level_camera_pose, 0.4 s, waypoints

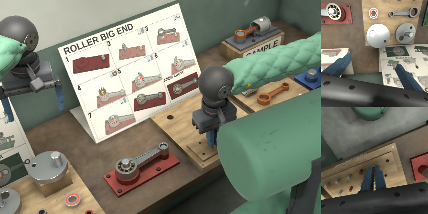R 105 845 824, 0 100 1, -91 0 -41, 6. L -339 660 773, -5 100 0, -94 -4 -33, 110. Camera 1743, -3 65 76, 100 5 0
R526711456500600501409500459006 L415665443495600500406496467110

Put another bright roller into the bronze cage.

R525705456500600500409500458000 L415665443495600500406495467110
